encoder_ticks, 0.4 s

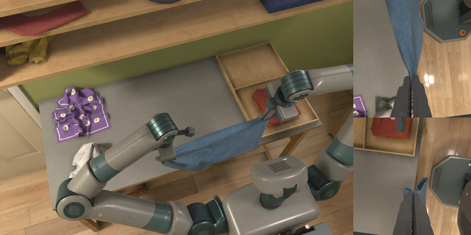R joints 155 31 -91 115 -37 95 -4, 321 -102 1219, 18 0 -98, -98 1 -18, 3. L joints 145 58 -88 127 139 -107 -13, 322 288 1151, 11 0 -99, -99 0 -11, 4. Torso joints 553. Base. Camera -106 368 2191, 47 -14 -87, -30 -95 -1
3806,2402,1010,3352,1632,3125,1998,3,3702,2713,1048,3490,3626,825,1898,4,553,0,0,2048

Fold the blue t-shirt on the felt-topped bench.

3807,2402,1010,3352,1632,3126,1997,1,3702,2713,1048,3490,3626,825,1898,2,553,0,0,2048
